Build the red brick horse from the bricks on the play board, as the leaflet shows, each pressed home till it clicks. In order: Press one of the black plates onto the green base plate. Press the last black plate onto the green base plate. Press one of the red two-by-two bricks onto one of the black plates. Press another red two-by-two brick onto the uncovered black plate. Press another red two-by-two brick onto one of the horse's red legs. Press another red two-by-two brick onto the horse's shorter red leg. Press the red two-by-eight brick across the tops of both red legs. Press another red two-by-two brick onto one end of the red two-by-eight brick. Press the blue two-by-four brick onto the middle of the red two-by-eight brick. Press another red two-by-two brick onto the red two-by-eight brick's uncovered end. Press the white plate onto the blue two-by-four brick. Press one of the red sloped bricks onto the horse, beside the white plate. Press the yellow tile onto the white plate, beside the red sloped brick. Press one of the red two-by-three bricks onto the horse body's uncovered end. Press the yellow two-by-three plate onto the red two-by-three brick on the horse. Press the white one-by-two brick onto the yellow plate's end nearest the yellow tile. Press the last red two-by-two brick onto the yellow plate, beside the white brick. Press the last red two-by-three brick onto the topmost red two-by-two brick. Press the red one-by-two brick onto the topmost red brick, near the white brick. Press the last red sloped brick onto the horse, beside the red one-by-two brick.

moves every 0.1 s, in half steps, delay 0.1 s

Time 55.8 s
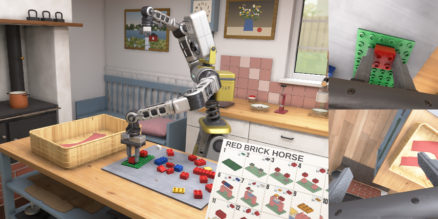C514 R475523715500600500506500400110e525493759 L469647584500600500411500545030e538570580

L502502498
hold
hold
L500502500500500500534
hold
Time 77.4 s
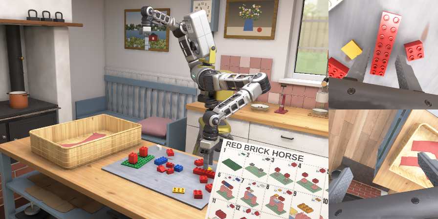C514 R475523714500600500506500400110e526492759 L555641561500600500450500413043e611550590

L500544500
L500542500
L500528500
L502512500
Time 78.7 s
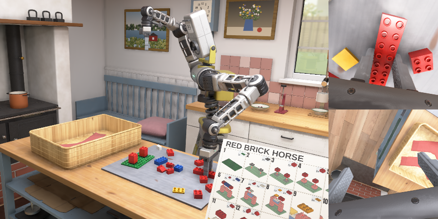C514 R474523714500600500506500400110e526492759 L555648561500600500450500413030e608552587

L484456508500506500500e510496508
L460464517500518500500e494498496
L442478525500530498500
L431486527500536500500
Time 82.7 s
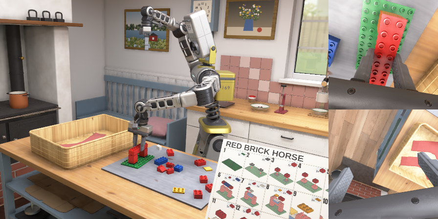C514 R475523714500600500506500400110e526492759 L474636595494600503411493545030e546564577

L500504500494500488500
L502514500496500492500
L508530498498500494500
L510538498500500494500
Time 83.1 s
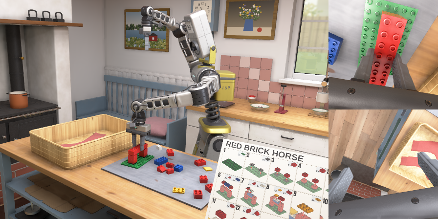C514 R475522715500600500506500400110e526492759 L474637595499600500411500545030e542564578

L510538496
L508526498500500496500
L504512500500500498500
L502504500
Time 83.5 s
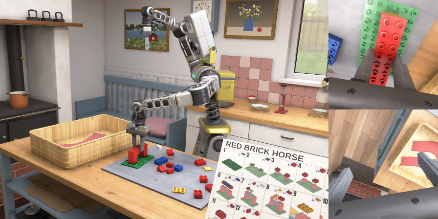C514 R475523715500600500506500400110e526492759 L474637595500600500411500545030e542564578

L502502500500500500500
hold
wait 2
L500502500500500500534
hold
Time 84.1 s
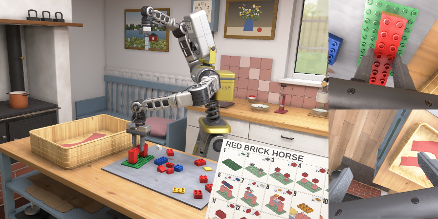C514 R475523714500600500506500400110e526492759 L474637595500600500411500545039e542564578

L500502500
hold
L500486500
L500462500
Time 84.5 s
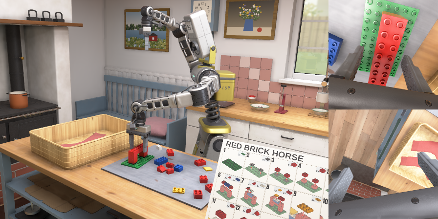C514 R474523714500600500506500400110e526492759 L475637595500600500411500545064e543564578

L514446490500498500500
L539444475500494500500
L565460459500488500500
L583488446500484500500
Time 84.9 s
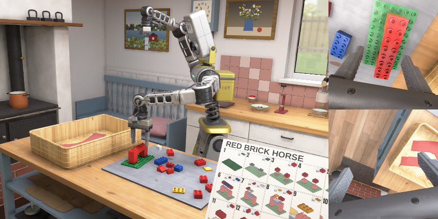C514 R474523714500600500506500400110e526492759 L480627591499600500409500542064e552561575

L591508440500484498500
L593512440500484498500
L591512440500484500500
L593512440500484500500e590490506
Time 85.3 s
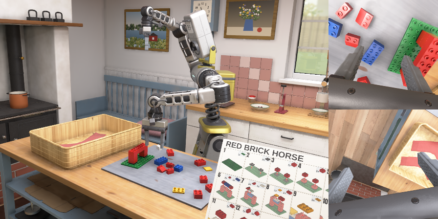C514 R474523714500600500506500400110e525492759 L499627579500600500405500531064e573558574

L593512440500484498500e586494512
L591512440500484500500
L591512440500484500500
L593512440500484500500
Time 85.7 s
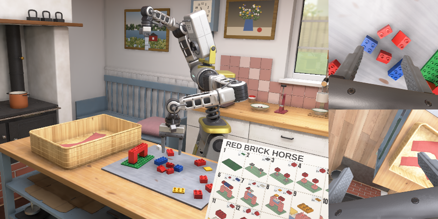C514 R474523714500600500506500400110e525492759 L519630566500600500402500519064e590556578

L593512440500484498500
L593512440500484498500e556498525
L587516444500484500500e546500523
L575526451500484500500e532502517
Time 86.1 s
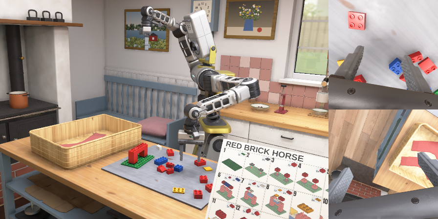C514 R474523714500600500506500400110e525492759 L539633553500600500400500507064e602555583

L555532465500488500500e518502510
L528536481
L510530494
L500514498
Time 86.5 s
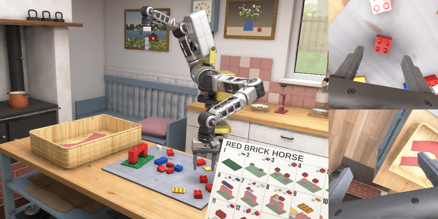C514 R475523714500600500506500400110e526492759 L549640547500600500400500500064e604556584

hold
hold
hold
L500522500
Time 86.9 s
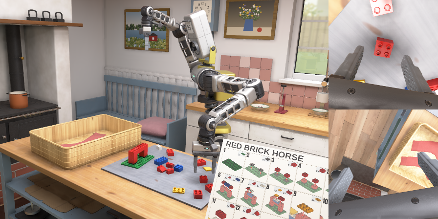C514 R475523714500600500506500400110e526492759 L549641547500600500400500500064e603556584

L500542500
L498546500
L498536500
L500520500
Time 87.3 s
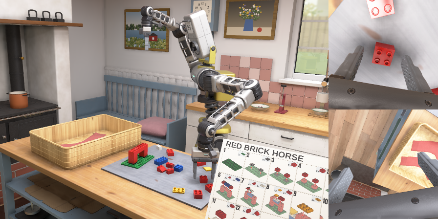C514 R474523714500600500506500400110e526492759 L549649547500600500400500500064e600557582

hold
hold
hold
L502500500500500500460
L502500500500500500460
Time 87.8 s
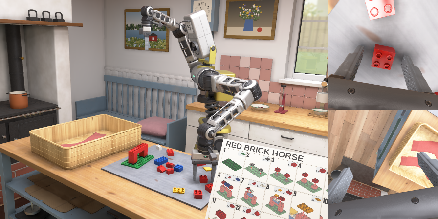C514 R474523714500600500506500400110e526492759 L549650547500600500400500500052e600557582

L500500500500500500460
L500500500500500500490
L500488500500500498490
L500466500500500498490
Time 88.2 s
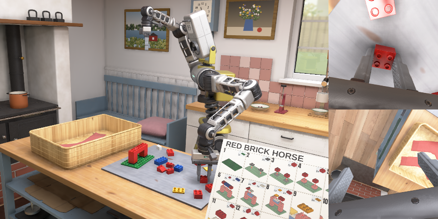C514 R474523714500600500506500400110e526492759 L549649547500600500400500500030e600557582

L482454516500502500500
L451458543500508500500
L429470561500512500500e484500492
L421478566500516500500e470506485
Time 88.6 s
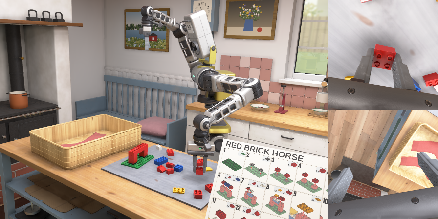C514 R475523714500600500506500400110e526492759 L540641554500600500400500505030e600556582

L419480568500516500500e464506483
L419482570500516500500
L421482570502516500500
L421482570502516500500
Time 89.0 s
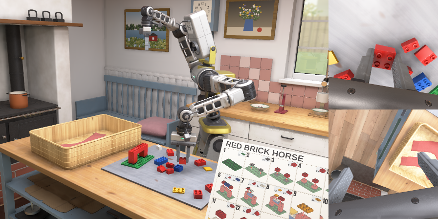C514 R475523714500600500506500400110e525492759 L523636569501600500402501517030e590557578

L419482568500516500500
L419482568500516500500
L419482570502516502500
L419480570502516502500
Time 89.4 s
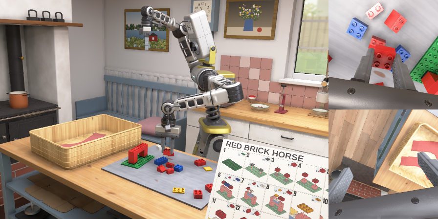C514 R474523714500600500506500400110e525492759 L503632586500600500405500530030e575559574

L421480568500516500500
L421482568500516500500
L423484566500516500500e410502506
L431486561500514500500e416498512
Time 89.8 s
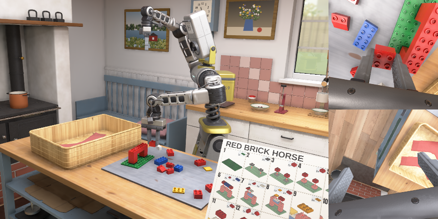C514 R474523714500600500506500400110e526492759 L488629599500600500409500540030e555561575

L445494545500510502500e436498513
L465510529
L482512516
L496508506
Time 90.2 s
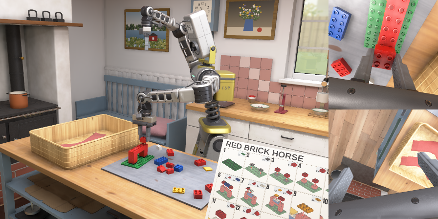C514 R474523714500600500506500400110e526492759 L480629606500600500410500544030e545561577

hold
hold
hold
L496506498504502486500
L494510496509502474500
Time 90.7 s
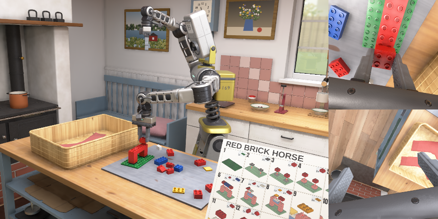C514 R475523714500600500506500400110e525492759 L480629606501600500410500545030e543561578

L494510498506500480500
hold
L504502500
L506502502
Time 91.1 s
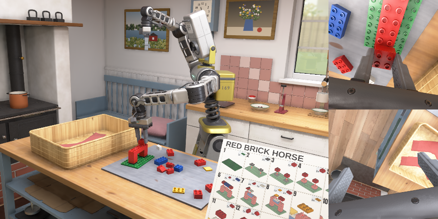C514 R474523714500600500506500400110e525492759 L479631606512599504411509545030e539562579

L506502502
hold
L504502500498500506500
L504502500496500514500
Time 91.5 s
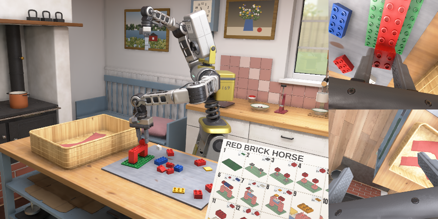C514 R474523714500600500506500400110e525492759 L480631606511599504411508545030e541562579

L502504500494500516500
L500506500496500514500
L500514498
L502522498
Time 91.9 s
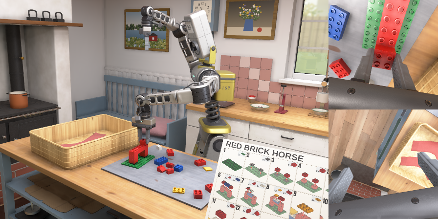C514 R475522714500600500506500400110e525492759 L480632606501600500411500545030e545562577

L502522498500500498500
hold
L500510498500500498500
L498504500500500500500
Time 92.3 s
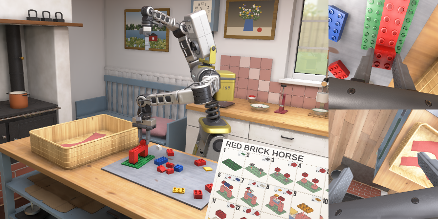C514 R475523714500600500506500400110e526492759 L480632606500600500411500545030e545562577

hold
hold
hold
L500500500
hold
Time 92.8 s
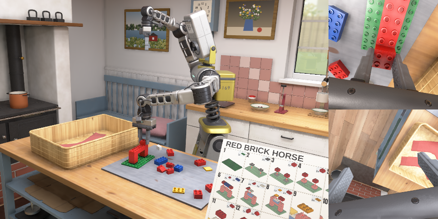C514 R475523714500600500506500400110e526492759 L480632606500600500411500545030e545562577

hold
hold
L498500500500500500534
hold
L500500500
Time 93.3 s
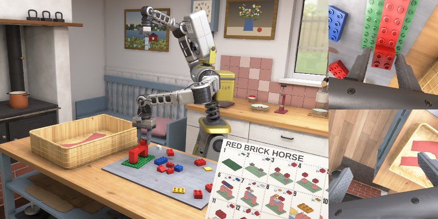C514 R474523714500600500506500400110e526492759 L480632606500600500411500545064e545562577

hold
L500492500
L500474500
L506456494500502500500
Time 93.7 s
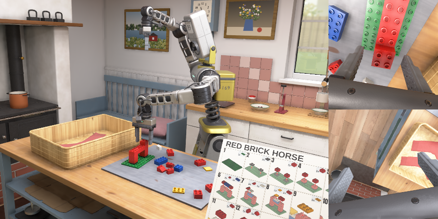C514 R474523714500600500506500400110e526492759 L480630606500600500411500545064e545562577

L522442484500506500500
L541448473500512500500
L563480459500518500500
L573518451500520500500
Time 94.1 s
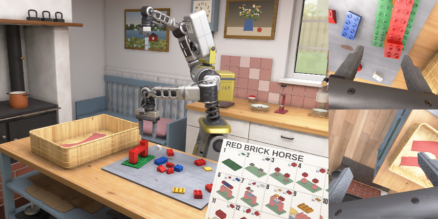C514 R474523714500600500506500400110e525492759 L489621600500600500415500552064e556560575

L569548455500520498500
L557564463500520498500
L541570473500518500500
L526562483500514500500
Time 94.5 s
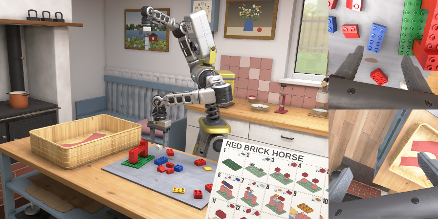C514 R474523714500600500506500400110e525492759 L501633592500600500423500564064e568560574

L512548490
L504532496500502500500
L500516500
hold
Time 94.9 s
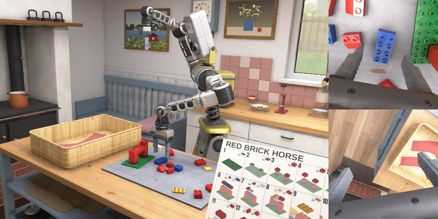C514 R474523714500600500506500400110e525492759 L503641591500600500425500567064e568560574

hold
L500500500500500500479
hold
hold
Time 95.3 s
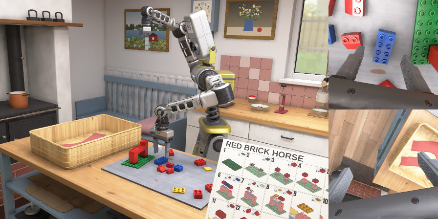C514 R474523714500600500506500400110e526492759 L503641591500600500425500567043e568560574

hold
hold
L500516500
L500538500
L500546498
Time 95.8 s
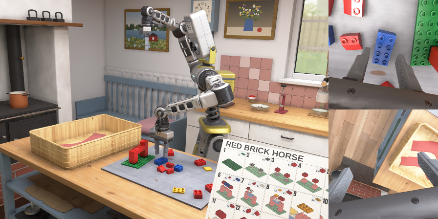C514 R475523714500600500506500400110e526492759 L503644591500600500425500567043e567561574

L500540498
L500524500
hold
hold
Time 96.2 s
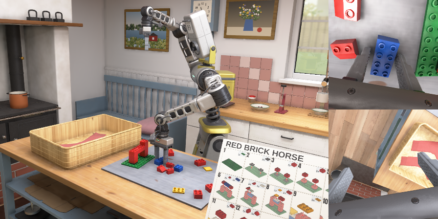C514 R474523714500600500506500400110e526492759 L503650591500600500425500567043e564562574

L500500500500500500460
L500500500500500500460
L500500500500500500470
hold
L500498500
L500484500
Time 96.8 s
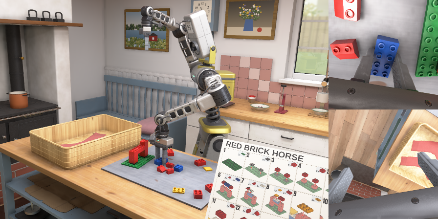C514 R474523714500600500506500400110e525492759 L503650591500600500425500567030e564562574

L498464500
L484446502500494500500
L466434505500488500500
L448430509500484500500
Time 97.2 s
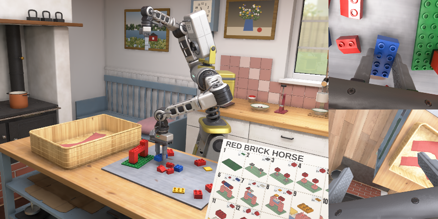C514 R475523714500600500506500400110e526492759 L500641591500600500423500564030e565561574

L438432509500482500500
L434436509500482500500
Re502500500 L432440511500480500500e440492507
L432458511498482500500
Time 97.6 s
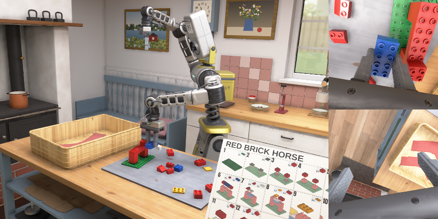C514 R474523714500600500506500400110e526492759 L487627593500600500416500554030e554560575

L436478509498484500500
L454502507500490500500
L476516502
L490516500
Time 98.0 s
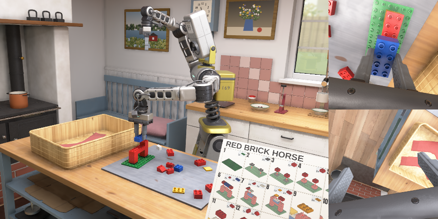C514 R474523714500600500506500400110e526492759 L475624595500600500411500545030e545560577

hold
L500502500
hold
hold
L500514500
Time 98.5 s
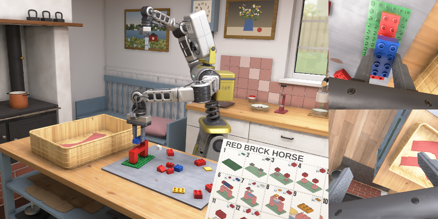C514 R475523714500600500506500400110e526492759 L475625595500600500411500545030e544561577

L500530500
L502530500504500508500
L504518498510500516500
L504508498510500514500
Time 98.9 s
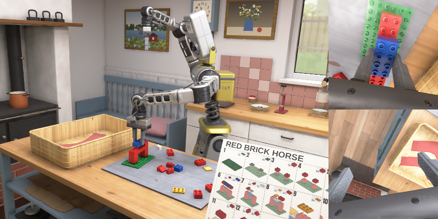C514 R474523714500600500506500400110e526492759 L475630595496600502411496545030e547562576

L502504500
L498504504
L498504504
L500502506
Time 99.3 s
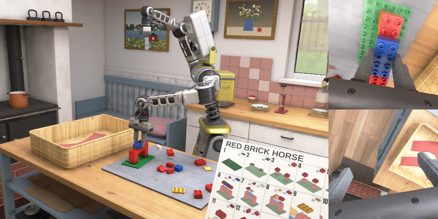C514 R474523714500600500506500400110e526492759 L475631595492600505411490545030e549562576

L500500504
L498502504498500496500
L498502502494500490500
L498502502492500488500
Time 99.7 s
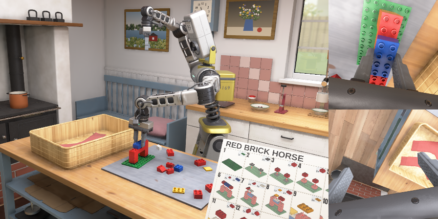C514 R475523714500600500506500400110e526492759 L475632596494600504411493545030e546562577

L500504500494500490500
L504518498496500492500
L506534494498500494500
L508538494
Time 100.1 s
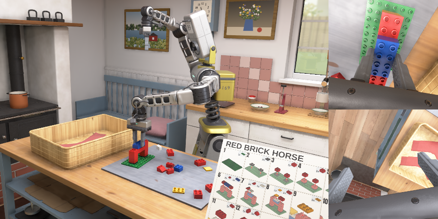C514 R475522715500600500506500400110e526492759 L475632596500600500411500545030e543563578

hold
L506522496500500498500
L502508496500500500500
L502502498
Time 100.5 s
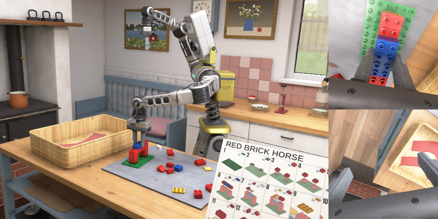C514 R475523715500600500506500400110e526492759 L475633596500600500411500545030e543563578

hold
hold
hold
L500502500500500500540
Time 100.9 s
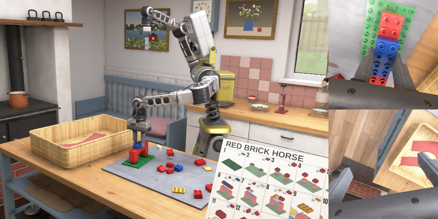C514 R475523714500600500506500400110e526492759 L475633596500600500411500545030e543563578

L500502500500500500540
L500504500500500500540
hold
hold
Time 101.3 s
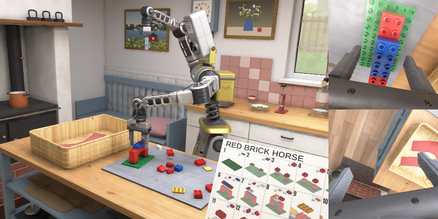C514 R474523714500600500506500400110e526492759 L475633596500600500411500545076e543563578

L500498500
hold
L500478500
L502456498
L526450479500492500500
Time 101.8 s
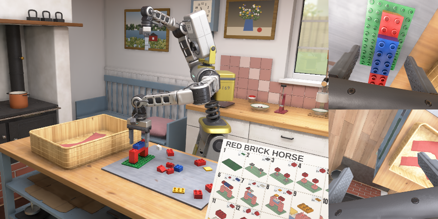C514 R474523714500600500506500400110e526492759 L475628595500600500411500545076e544562577

L557460453500482500500
L577478438500476500500
L585492432500474500500
L589502430500472500500
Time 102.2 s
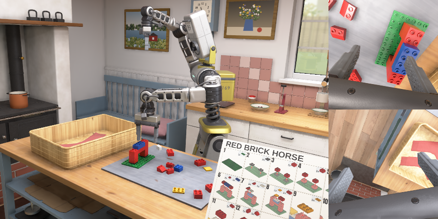C514 R475523714500600500506500400110e526492759 L490623583500600500405500530076e561560574

L589506430500472500500
L587512432500472498500e586498504
L587516432500472498500e578500510
L587518430500472500500e576500513
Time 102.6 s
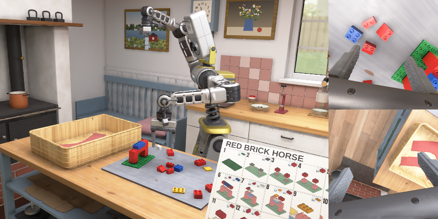C514 R474523714500600500506500400110e526493759 L512625567500600500400500507076e580559575

L587518430500472500500e568496515
L587520432500472500500e560496517
L585520432500472500500e550498517
L587520430498472498500e548498519
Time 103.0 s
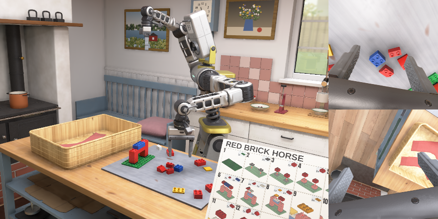C514 R474523714500600500506500400110e526492759 L530630552500600500401500486076e594558579

L587520430498474498500e540500517
L587520432500474500500e532502515
L585520432500472500500e526504511
L581522436500474500500
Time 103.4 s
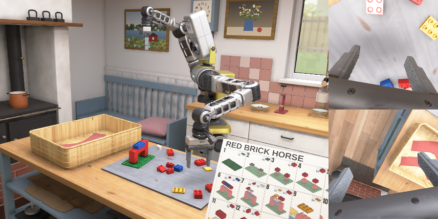C514 R475523714500600500506500400110e526492759 L547633539500600500405500469076e601559583

L569524443500476500500
L549528461498484500500
L524532480498492500500
L510522492
